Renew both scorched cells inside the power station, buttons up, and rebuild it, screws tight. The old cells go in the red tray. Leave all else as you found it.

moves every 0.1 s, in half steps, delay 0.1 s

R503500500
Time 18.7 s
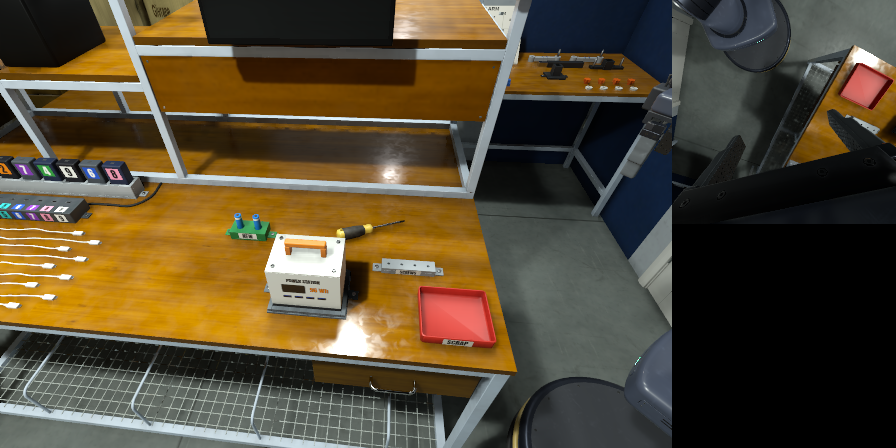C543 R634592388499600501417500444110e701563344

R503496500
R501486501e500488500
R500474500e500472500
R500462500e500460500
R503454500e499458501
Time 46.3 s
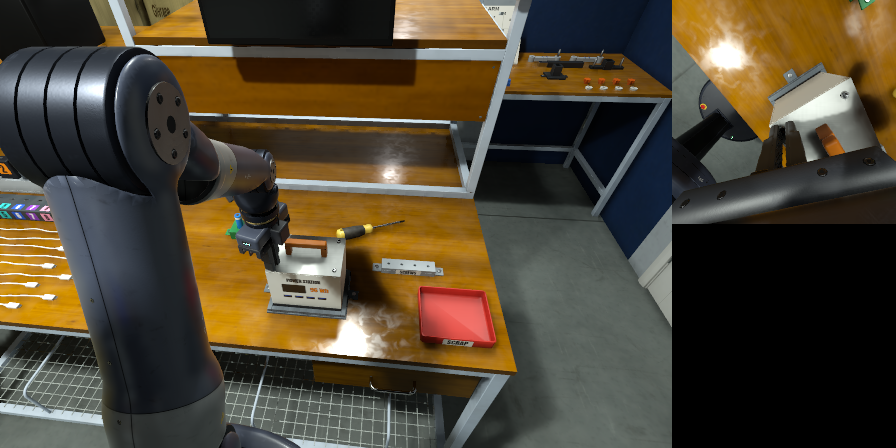C543 R466643377501600500517500599008e460530312

R501500499501380501500
R501500499500380500500
R501500499499380501500
R501500499499380501500
R501500499500382500500
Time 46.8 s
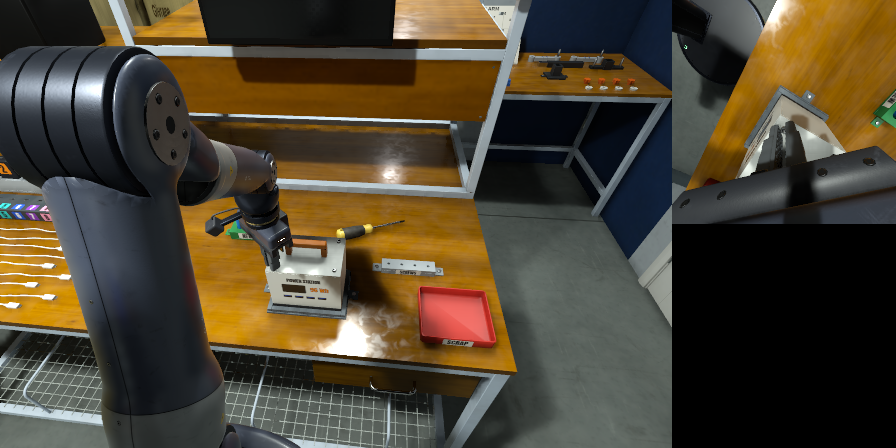C543 R466643377500600501418500558008e460530312

R501500499501380501500
R500500500500380500500
R500500500500382500500
R500500500499380501500
R501500499500382503500
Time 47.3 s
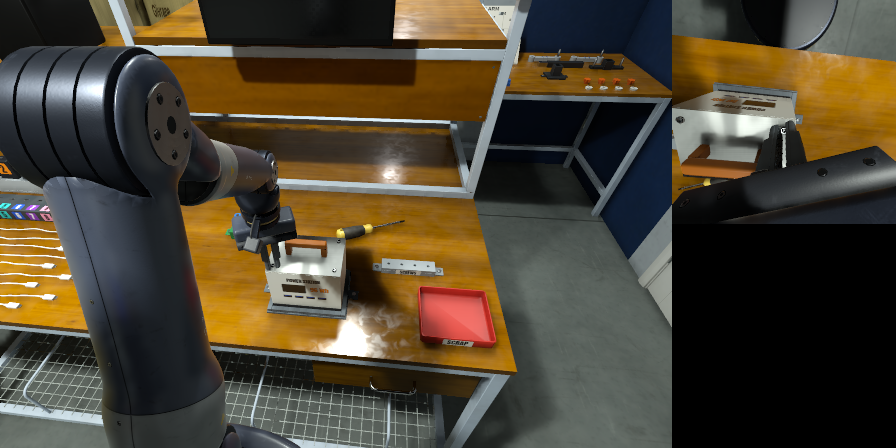C543 R466643377500600501408500462008e460530312

R501498499501382501500
R501498499501380501500
R501498499500378500500
R501498499500380500500
R501498499500380500500
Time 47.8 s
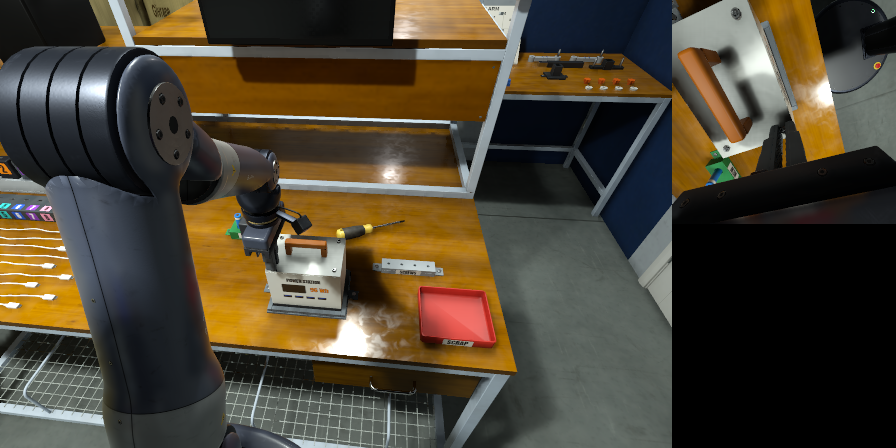C543 R466643377499600500505500400008e461530313

R501498499501380501500
R501498499500378503500
R501498499499378501500
R501500499500388500500
R501500499501430501500
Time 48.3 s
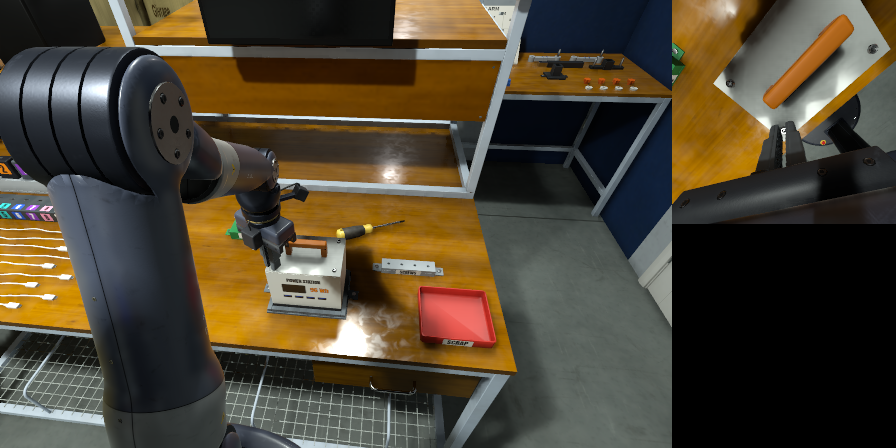C543 R466643377500600499591499459008e460530313

hold
R501500499500496500500
hold
R501500499500508500510
R501500499500550500508
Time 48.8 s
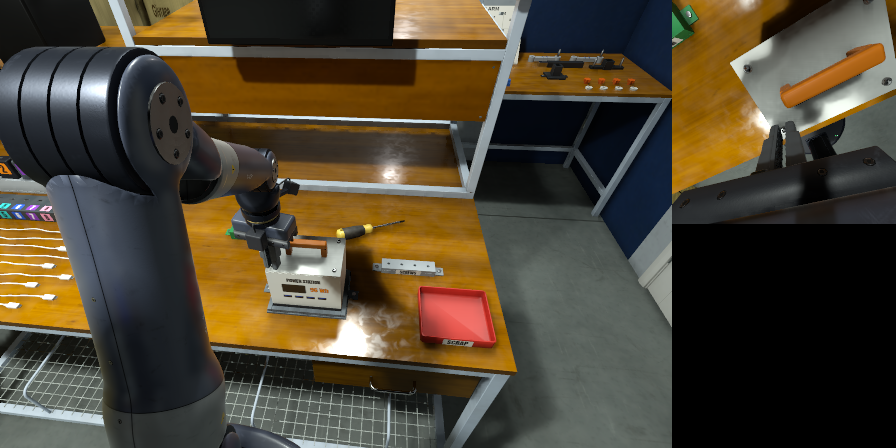C543 R466643377500600499595500469007e460530313

R501500499501596499500
R501498499500616497500
R500498497499620499500
R499500499500618500500
R500500500500618500500
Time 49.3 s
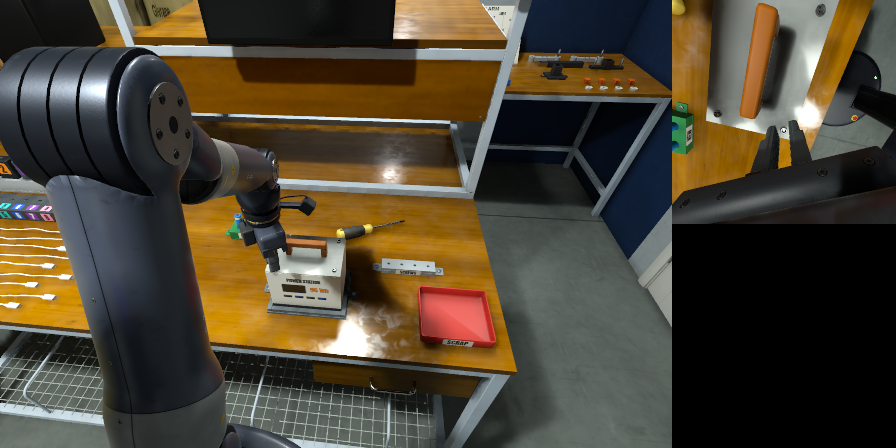C543 R465643377499600500523500403015e461530313

R501498499500620500500
R501498499499620499500
R501500499499620499500
R501500499501620499500
R501500499501620499500
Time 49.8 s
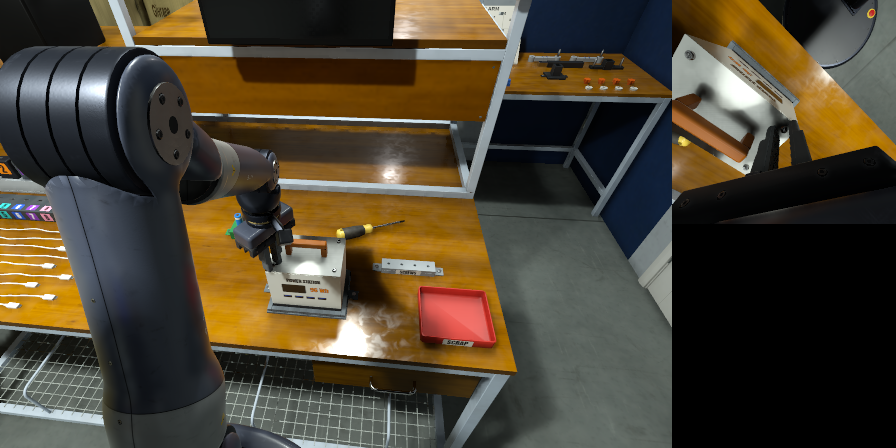C543 R466643377499600501422500437015e461530312

R501498499500620500500
R500498500500620500500
R500498500499620499500
R501500499499618499500
R501500499500620500500
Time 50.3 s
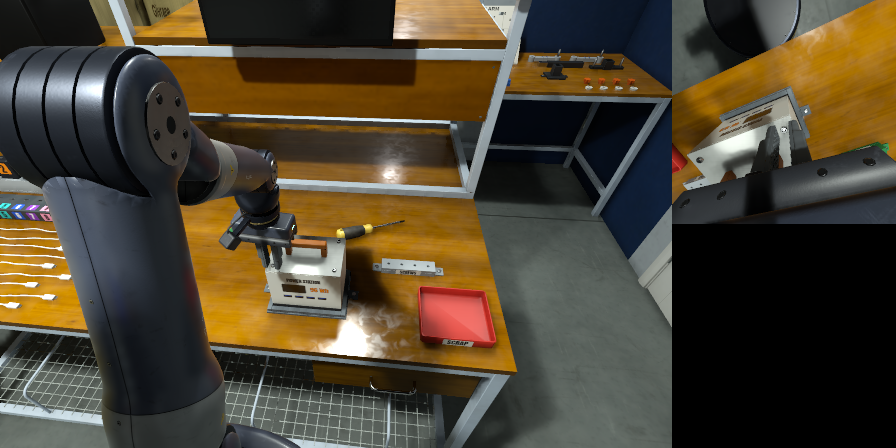C543 R466643377500600501405500532015e460530312

R501500499501620499500
R501498499501618499500
R500498497500620500500
R501500499500622500500
R501500499499622499500
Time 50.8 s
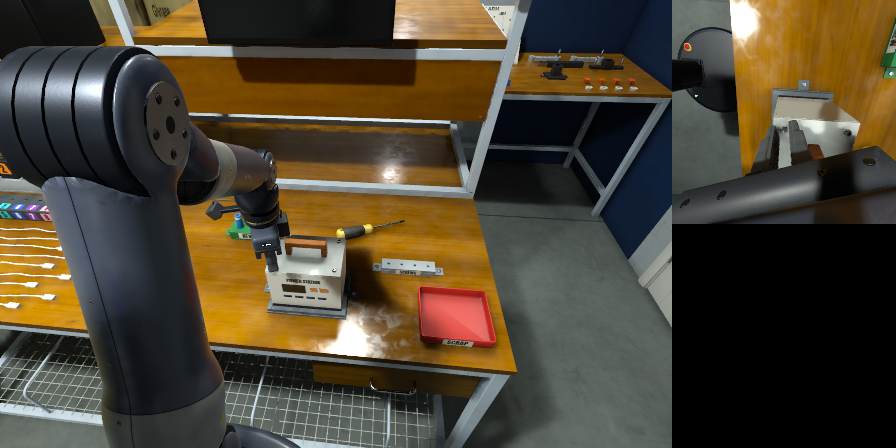C543 R466643377501600500499500600015e460530312

R501500499499620499500
R500498497501620499500
R501498499501620499500
R501498499501620499500
R501500499500610500500
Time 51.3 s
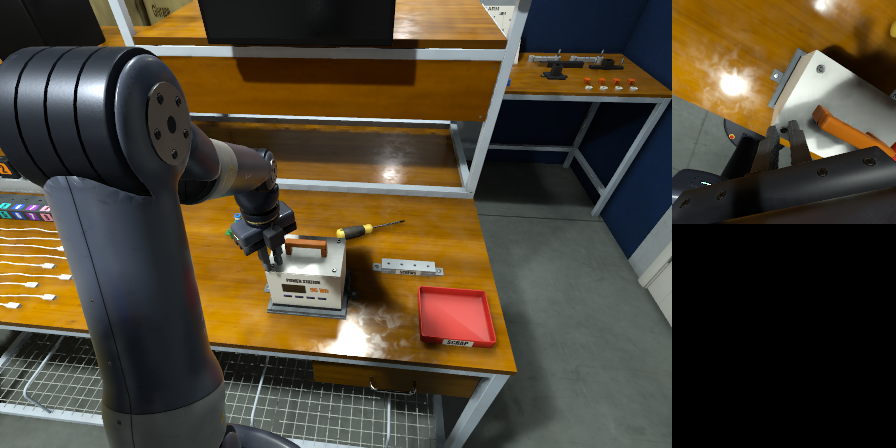C543 R466643377501600499584500554015e460530312

R500500497500572500500
hold
hold
R500498500500500500500
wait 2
R501500499500500500485
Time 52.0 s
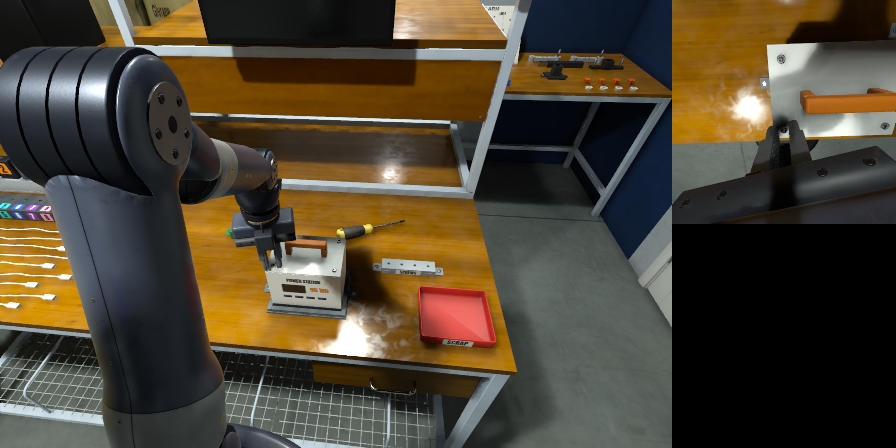C543 R466643377500600499599500514015e460530313

hold
hold
hold
R501500499500492500500
R501498499500450500500
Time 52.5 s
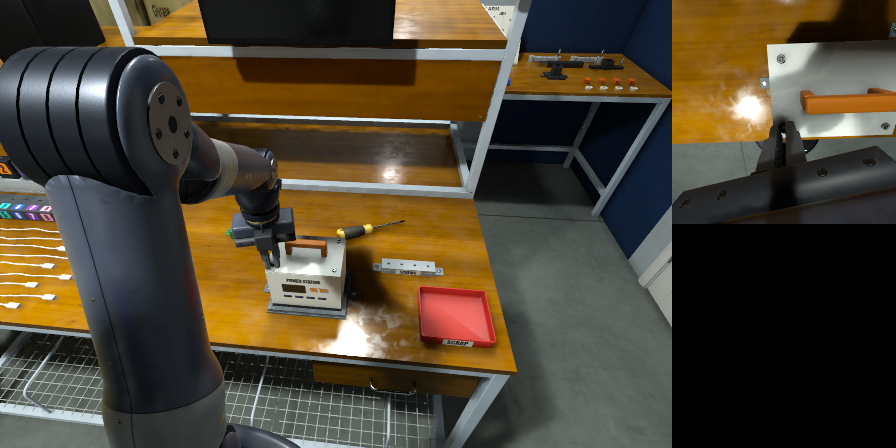C543 R466643377500600499599500515008e460530313

R501498499500404500500
R501498499500384500500
R501500499501382501500
R501498499500380503500
R501498499499378501500
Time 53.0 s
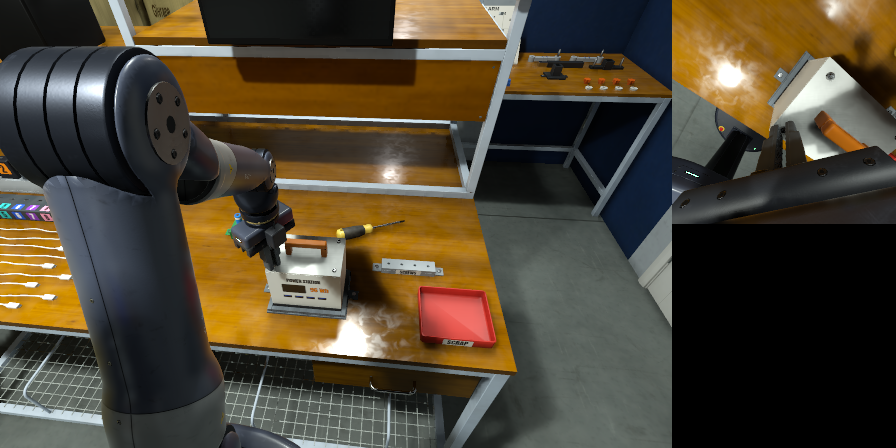C543 R466643377501600500548499588008e460530312

R501500499500382500500
R501500499500380500500
R501500499500380500500
R501500499499380501500
R501500499499378501500
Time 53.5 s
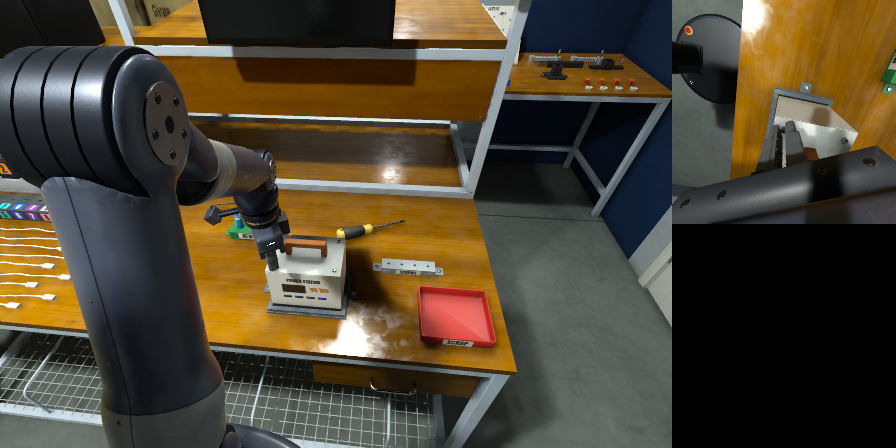C543 R466643377501600501442500581008e460530312

R501500499500382503500
R501500499501380501500
R501500499500382500500
R501500499500380500500
R501500499500380500500
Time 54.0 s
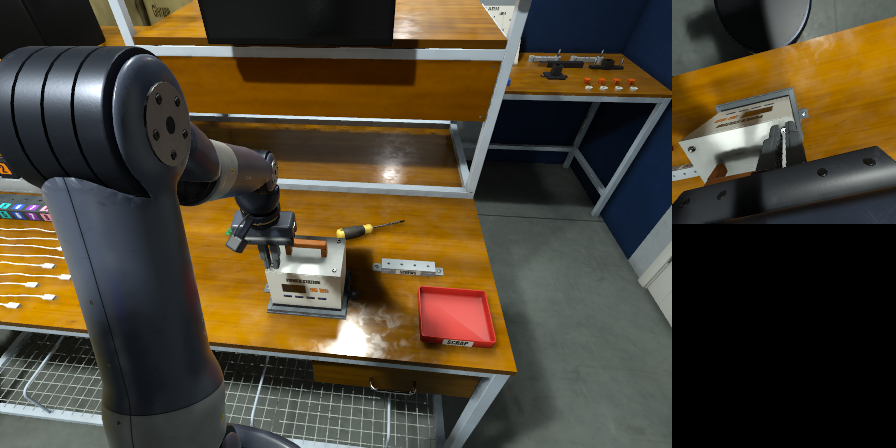C543 R466643377500600501400500495008e460530312

R501500499500378500500
R501500499499382501500
R501500499499382501500
R501498499501380501500
R501500499501380501500
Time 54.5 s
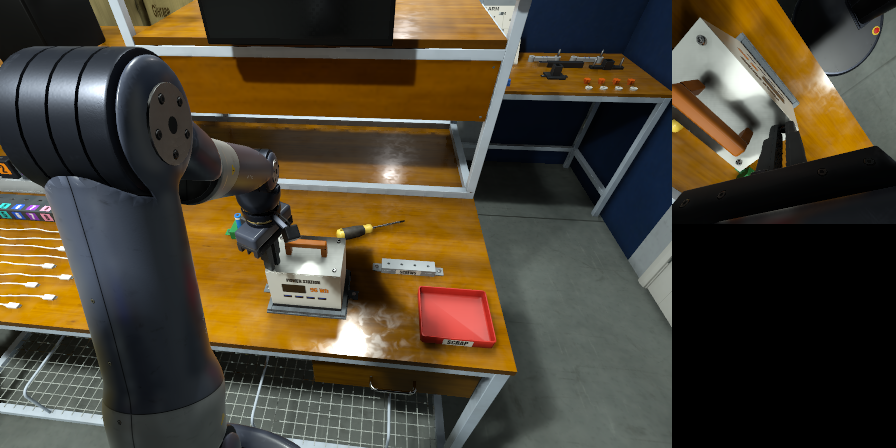C543 R466643377499600500461499408008e461530312

R501500499500382500500
R501500499500378500500
R501500499499382501500
R501500499499380501500
R501500499501386501500
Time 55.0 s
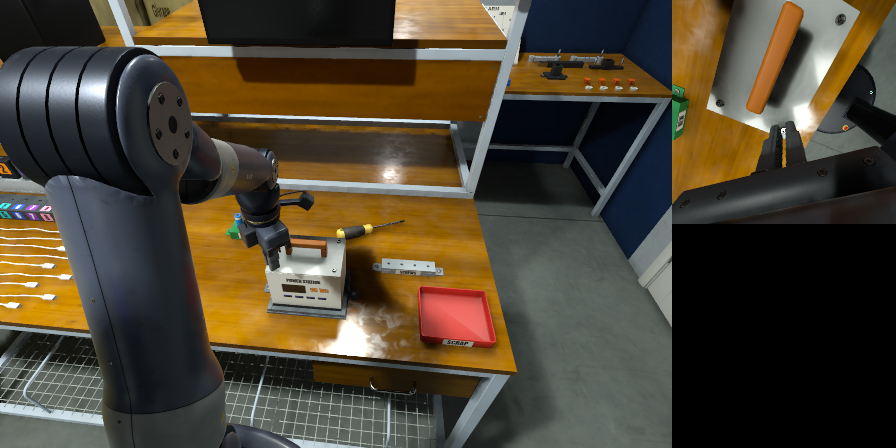C543 R466643377500600499574499432008e460530313

R501500499501428501500
hold
R501500499500496500500
hold
R501500499500508500510
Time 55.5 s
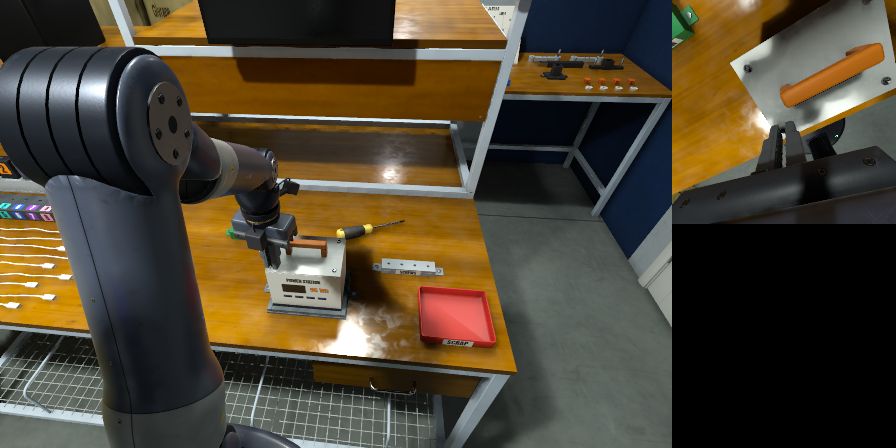C543 R466643377500600499595500470008e460530313

R501500499500550500507
R501500499500596500500
R501498499500616500500
R501498499499620499500
R500498500499622499500
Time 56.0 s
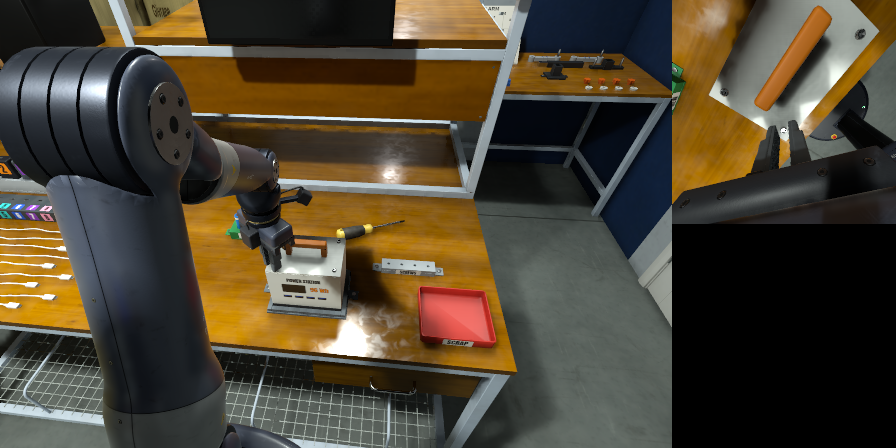C543 R466643377499600499563500423015e461530313

R500500500500618497500
R501500499501618499500
R500500497501620499500
R501498499500620500500
R500498500500620500500
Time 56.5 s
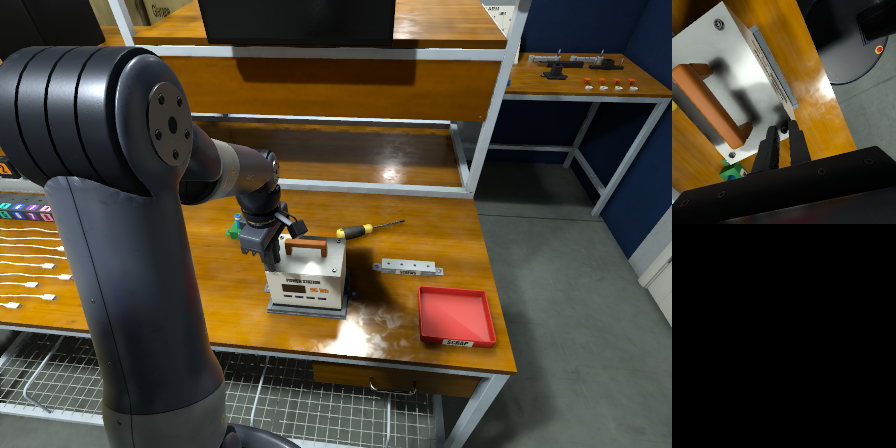C543 R466643377499600500448500415015e461530312

R501498499500620500500
R501500499499620499500
R501500499499618499500
R500500500500620500500
R501498499501620499500
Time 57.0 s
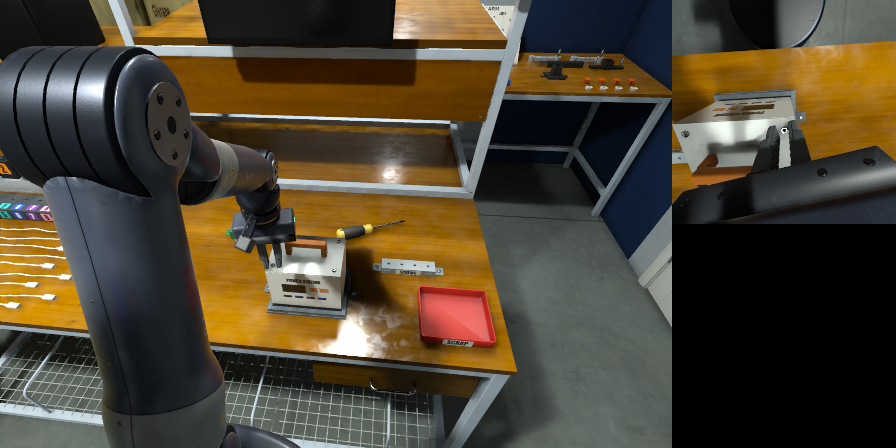C543 R466643377500600501401500510015e460530312

R501498499501620499500
R500500497500620500500
R501500499500620500500
R501500499500618500500
R501498499500620500500
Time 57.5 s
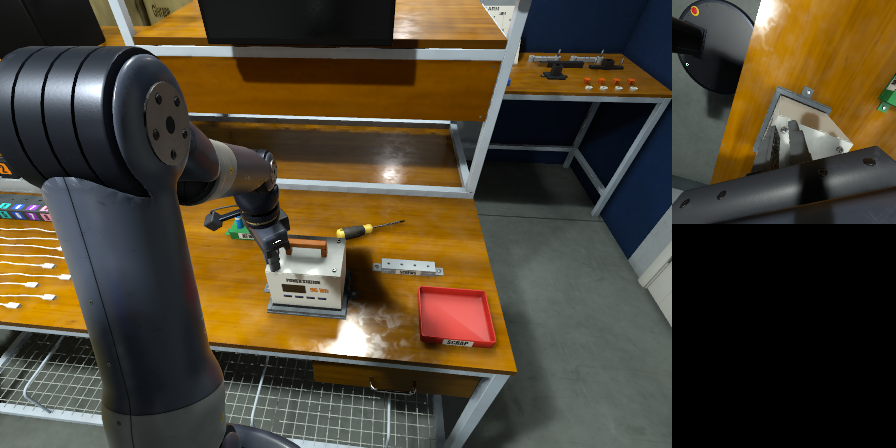C543 R466643377501600501456500590015e460530312

R501498499499622499500
R501500499500622497500
R500500497501622499500
R500498497500618500500
R501498499500618500500
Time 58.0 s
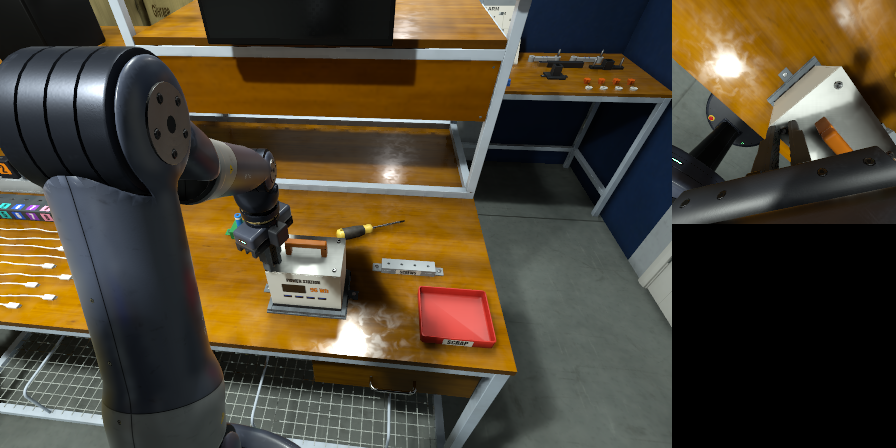C543 R466643377501600500570500572015e460530312

R500500500499614499500
R500500500500570500500
R501500499501526499500
hold
R500498497500500500500
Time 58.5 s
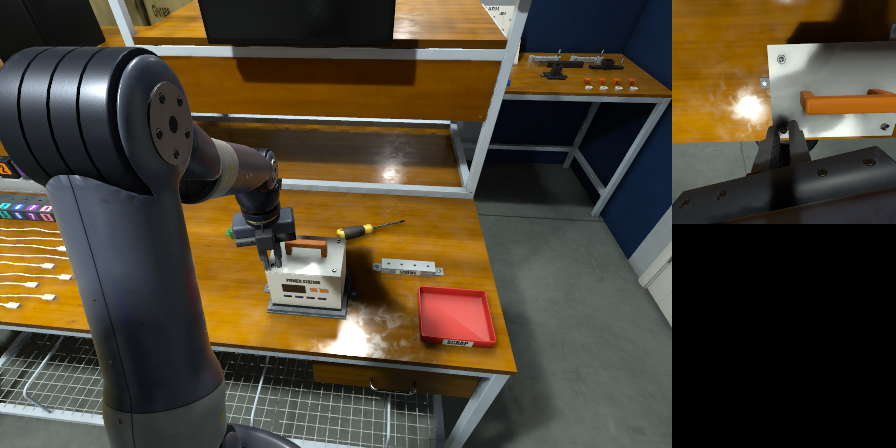C543 R466643377501600499599499514015e460530313

R500498500500500500485
hold
R501500499
hold
R501500499500490500500
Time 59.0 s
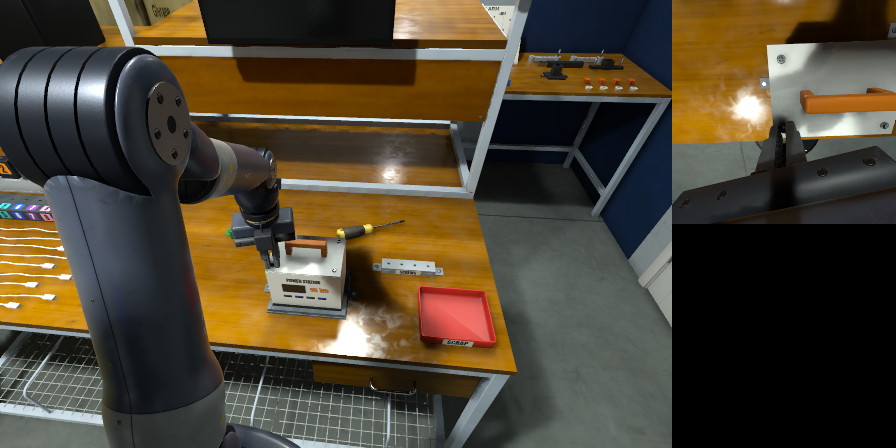C543 R466643377501600499599499514008e460530312

R501500499499450501500
R501500499499406501500
R501500499501386501500
R501500499501382501500
R501500499500382500500
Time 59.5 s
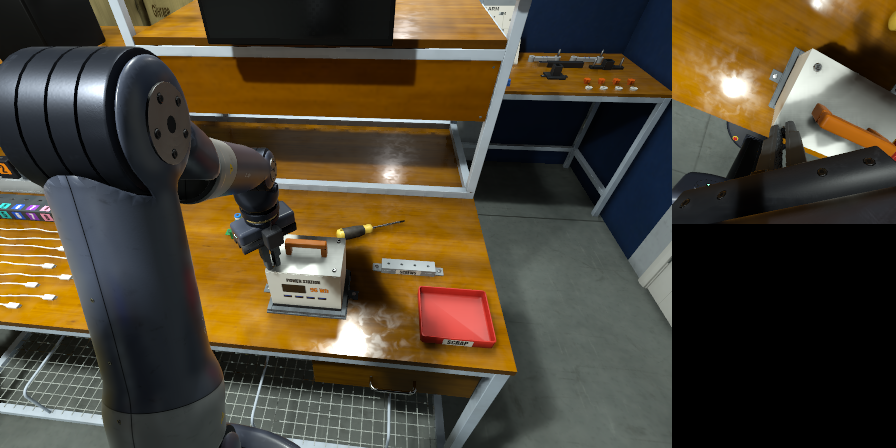C543 R466643377501600500567499574008e460530312

R501500499500380500500
R501500499499380501500
R501500499499378501500
R501500499499380501500
R501500499501378501500
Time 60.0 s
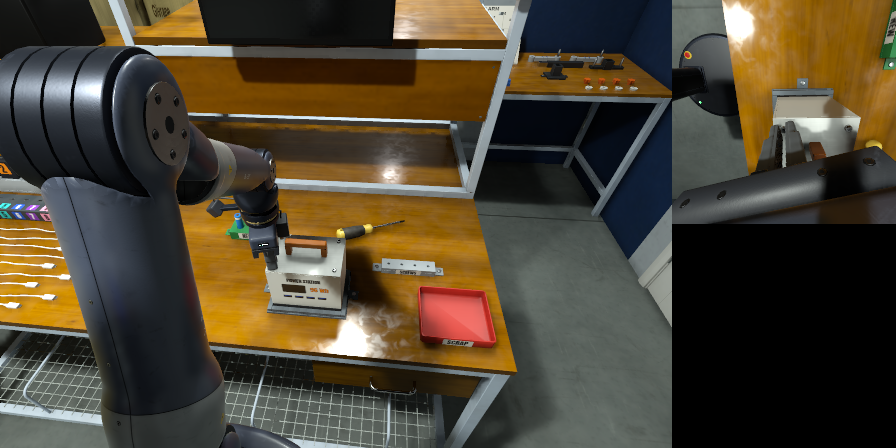C543 R466643377501600500462500592008e460530312

R501500499501382501500
R501500499500380500500
R501500499499382501500
R500500500499378501500
R500500500500380500500
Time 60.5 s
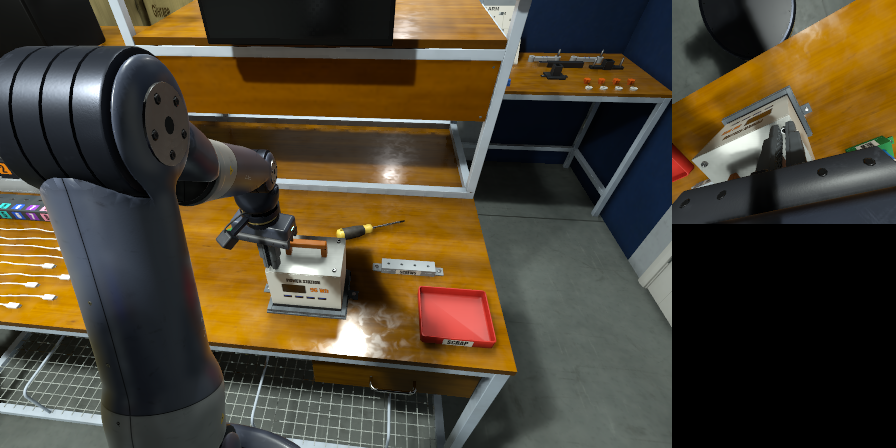C543 R466643377500600501402500517008e460529312

R500500500501378501500
R500500500501380501500
R501500499501378501500
R501500499500378500500
R501500499500380500500
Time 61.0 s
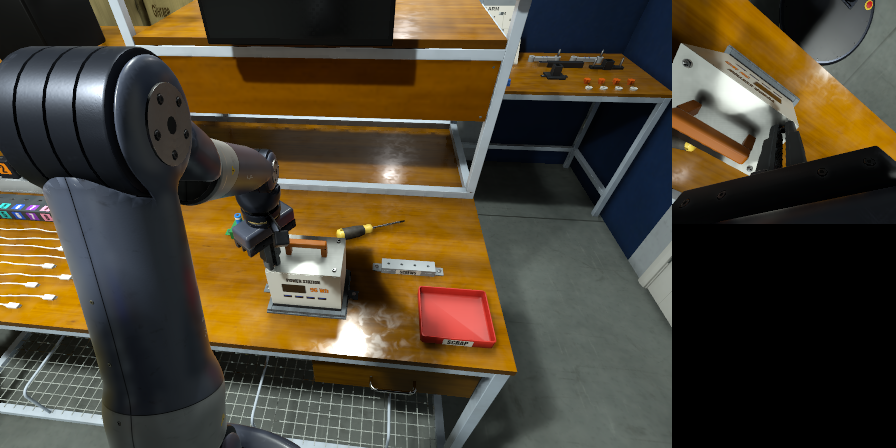C543 R466643377499600500451500413007e461530312

R501500499500380500500
R501500499499382501500
R501500499499380501500
R501500499501382501500
R501500499501378501500
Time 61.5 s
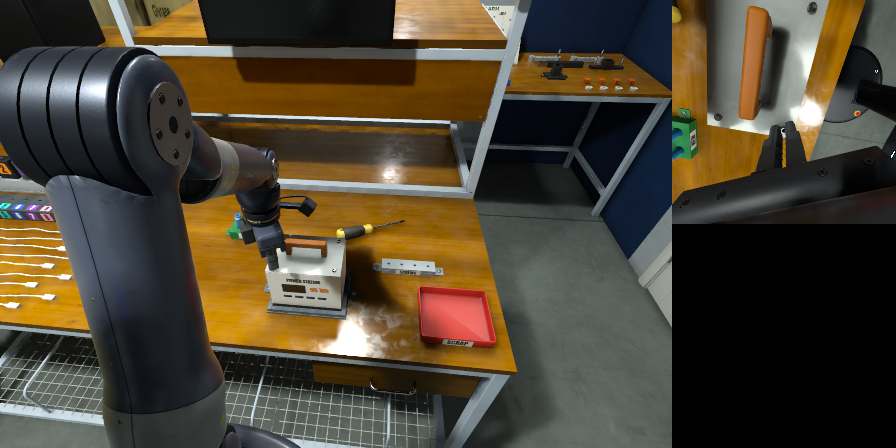C543 R466643377500600499557499418007e461530312

R501500499501388501500
R501500499500430500500
R501500499500474500500
hold
hold
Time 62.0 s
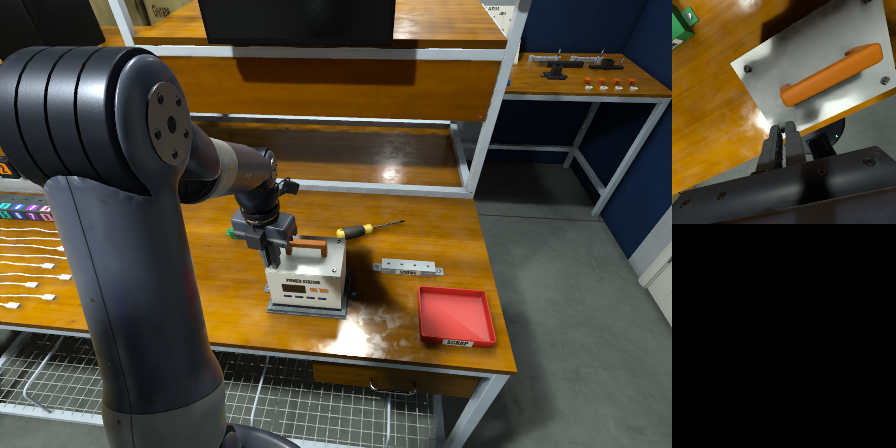C543 R466643377500600499595500470007e460530312

R501500499500550500510
R501500499500600500508
R501500499500618500500
R501498499499618499500
R501498499499618499500
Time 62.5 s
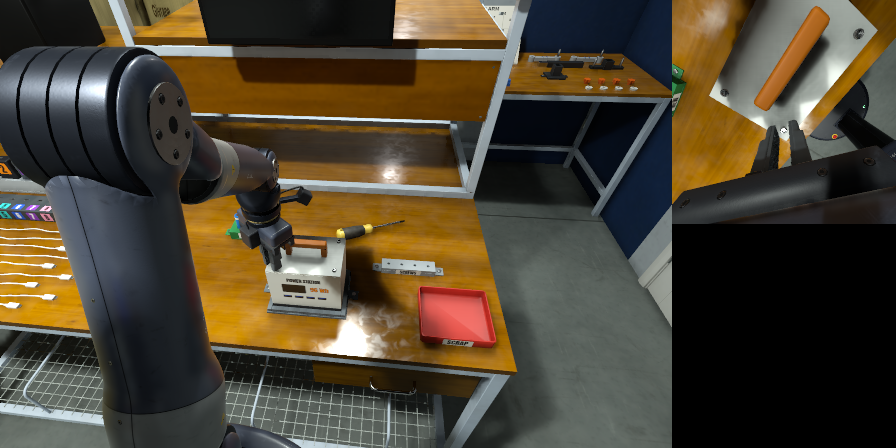C543 R466643377499600499553500415015e461530312

R500500500501618499500
R500500500501618499500
R500498497500618500500
R500498497500622500500
R501500499499620499500
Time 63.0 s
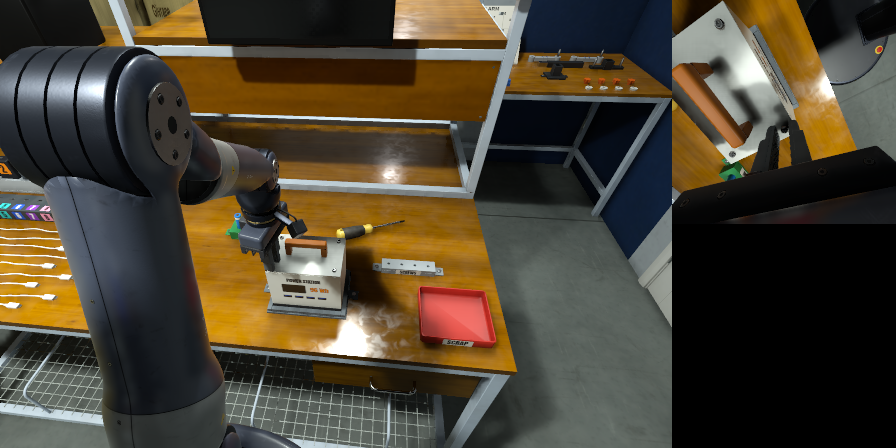C543 R466643377499600501447500415015e461529312

R501500499499618499500
R501500499500620500500
R501498499501620499500
R501498499501620499500
R500500500500620500500
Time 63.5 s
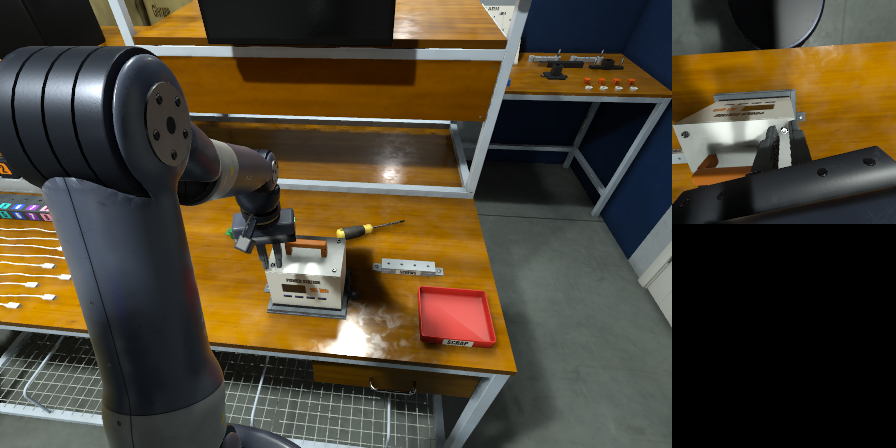C543 R466643377500600501401500511015e460529312

R500500500500620500500
R501498499500620500500
R501498499500620500500
R501500499500620500500
R501500499499620499500
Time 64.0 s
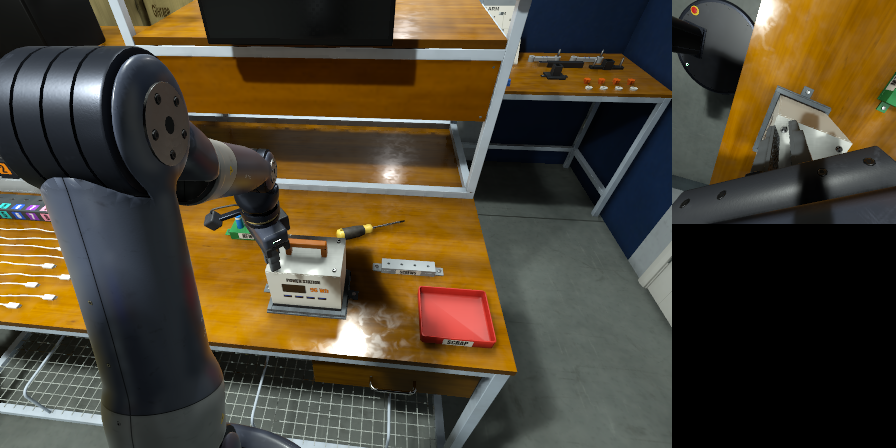C543 R466642377501600501455500590015e460529312

R501500499499620499500
R501500499501620499500
R500498497501620499500
R500498497500622500500
R501500499500618500500
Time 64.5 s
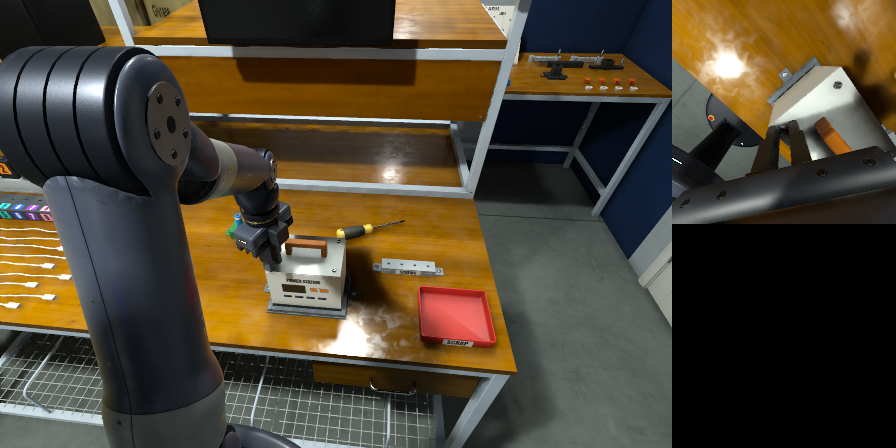C543 R466643377501600500570500571015e460530312

R501500499499612499500
R500498500499568499500
R500498500501526499500
hold
R500500497500500500500
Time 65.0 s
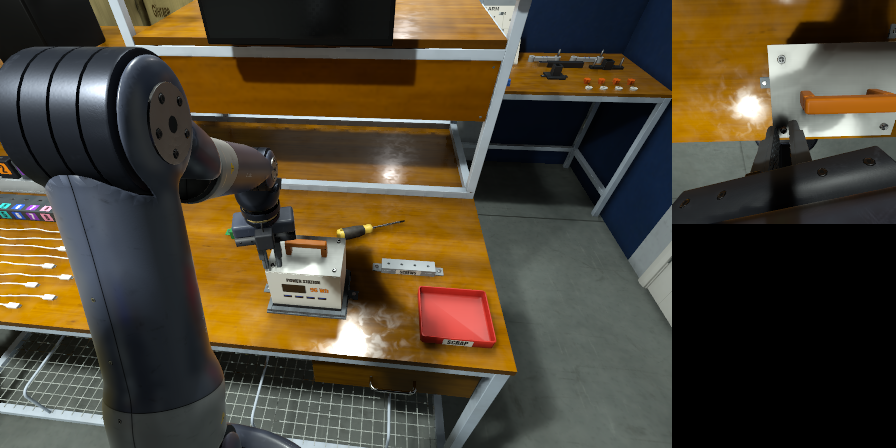C543 R466643377501600499599499514015e460530312

R501500499500500500485
hold
hold
hold
R501498499500490500500
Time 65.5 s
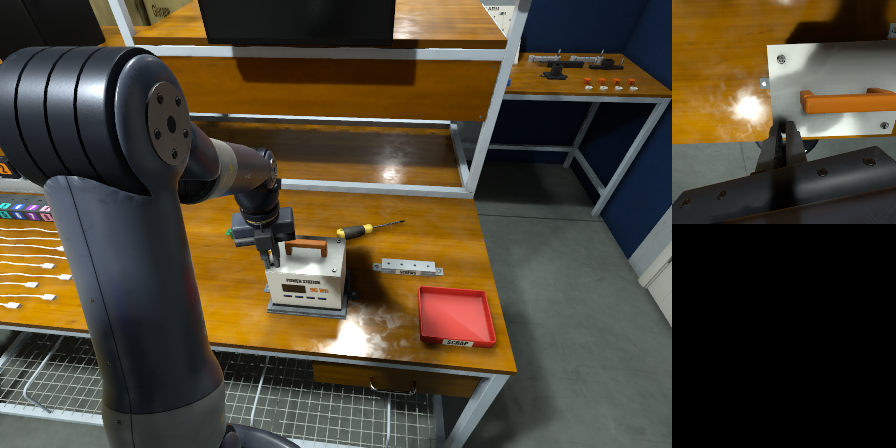C543 R466643377501600499599499514008e460530312

R501498499500450500500
R501498499499406501500
R501498499499386501500
R501498499501380501500
R501498499501380501500
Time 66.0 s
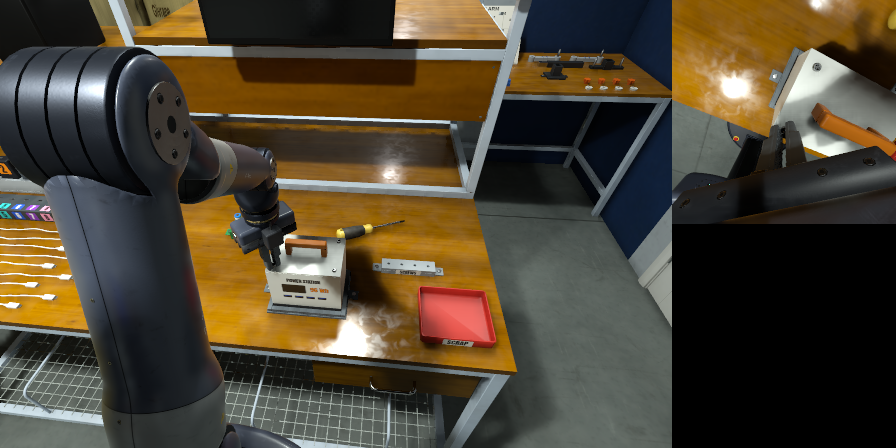C543 R466643377501600499575500566008e460530313

R501498499500378500500
R501498499500380500500
R501500499499382501500
R501500499499380501500
R501498499499380501500
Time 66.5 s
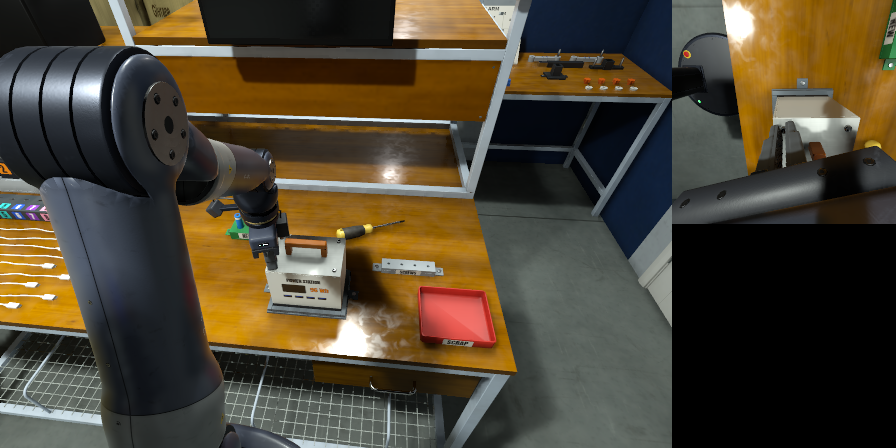C543 R466643377501600500462500593008e460530312

R501500499501378501500
R501500499501378501500
R501500499500382500500
R500500500499380501500
R500500500499380501500
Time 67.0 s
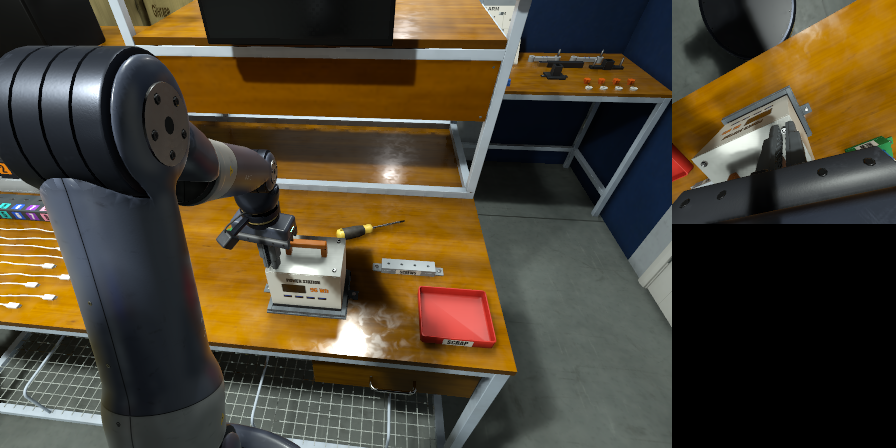C543 R466643377500600501400500505008e460529312

R500500500501382501500
R501500499501382501500
R501500499501380501500
R501500499500380500500
R501498499500380500500
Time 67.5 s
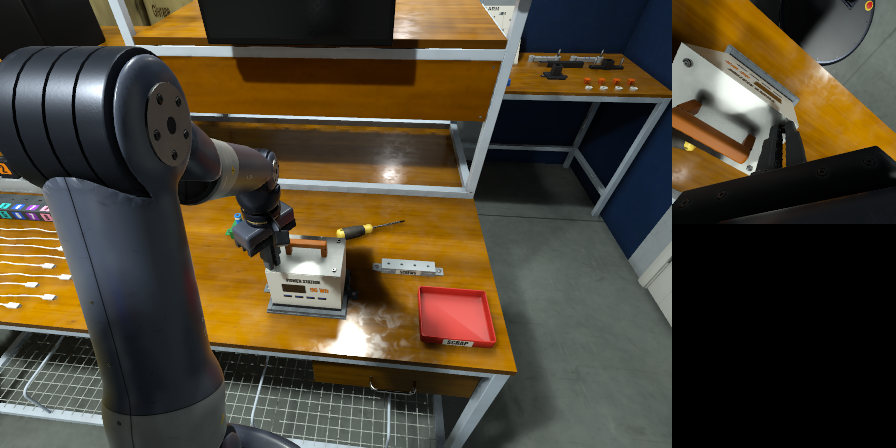C543 R466642377499600500452500412008e461530312

R501500499500382500500
R501500499499382501500
R501500499499380501500
R501500499501382501500
R501500499501380501500
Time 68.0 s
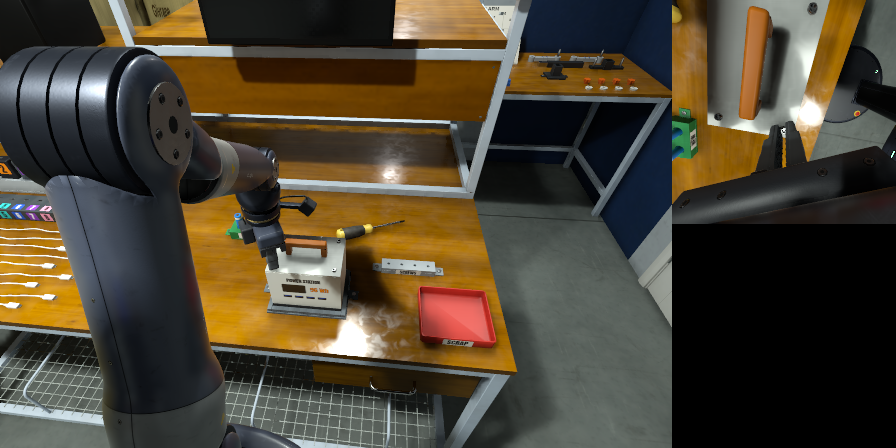C543 R466642377499600499548499412008e461530313

R501500499501388501500
R501500499500428500500
R501500499500472500500
hold
hold
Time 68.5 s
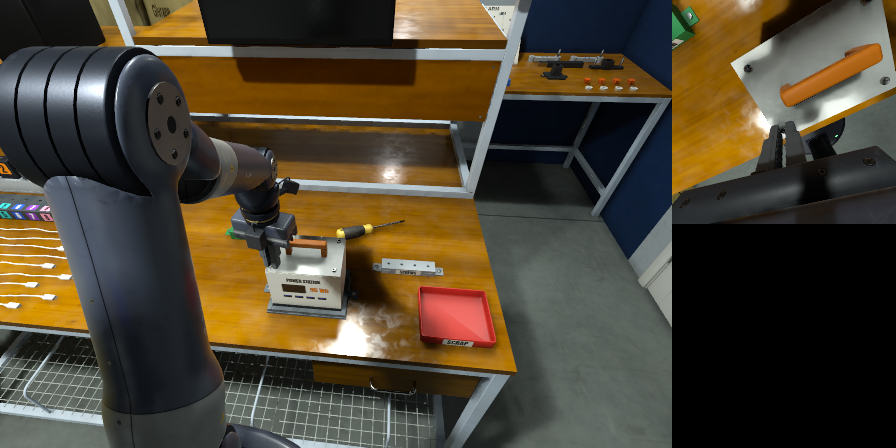C543 R466642377500600499595500470008e460530312

R501500499500550500510
R501500499500600500508
R501500499500620500500
R501500499499620499500
R501500499499622499500
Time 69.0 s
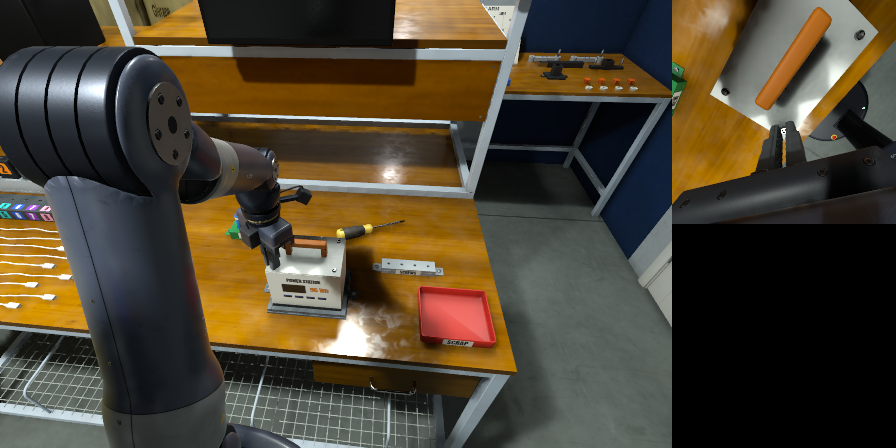C543 R466642377499600499554500416008e461530312

R500500500500622500500
R500498500501622499500
R501498499500618497500
R500498497499618499500
R500500497500620500500
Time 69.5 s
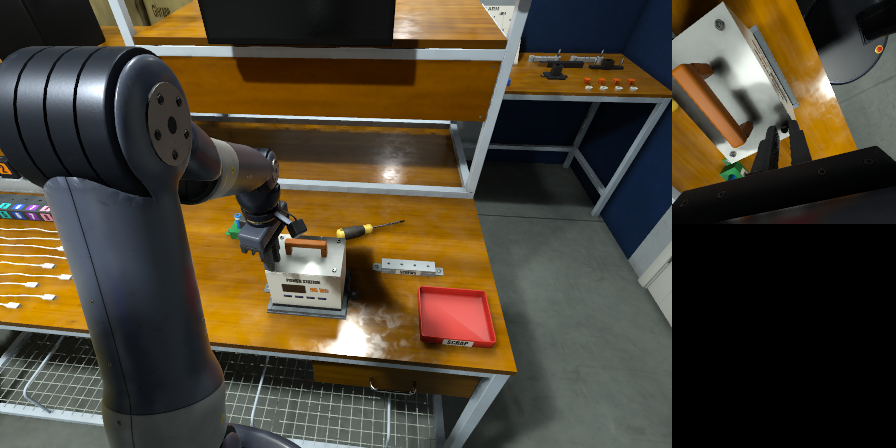C543 R466642377499600500457500410016e461530312

R501500499500618500500
R501498499500620500500
R501498499500618500500
R501500499500620497500
R501500499500620497500
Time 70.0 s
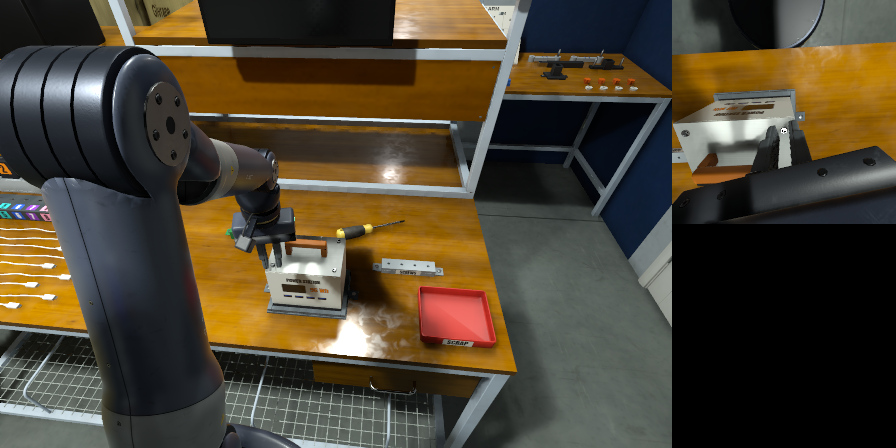C543 R466642377500600501400500509016e460529312

R500498500500622500500
R501498499500620500500
R501500499500620500500
R501500499501620499500
R501500499501618499500
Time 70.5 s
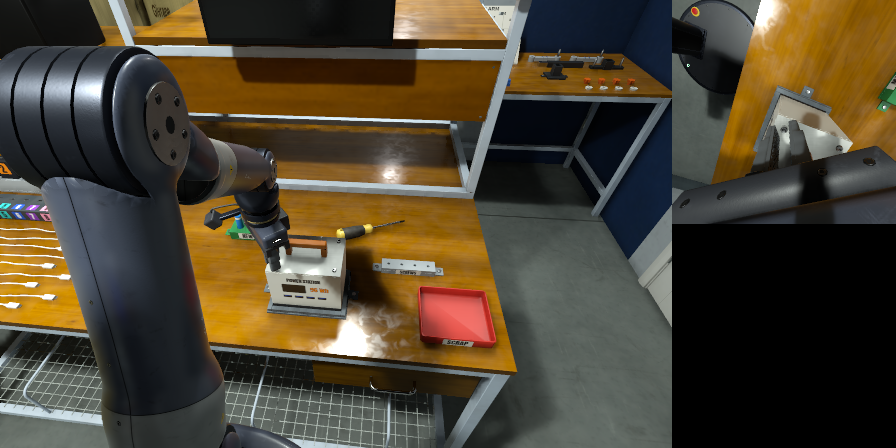C543 R466642377501600500456500590016e460530312

R500498497500620500500
R501498499500622500500
R501500499499622499500
R501500499499620499500
R500500500501620499500
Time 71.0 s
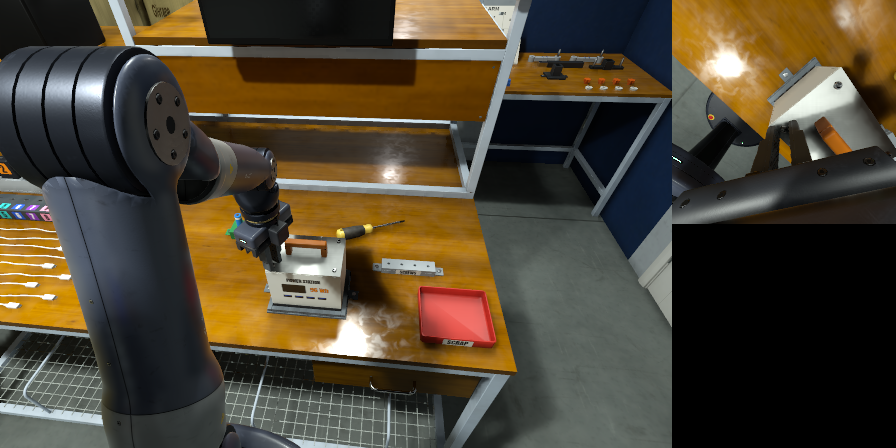C543 R466643377501600499570500571016e460530312

R500498500501610499500
R500498497500570500500
R501500499500526500500
R501500499
hold
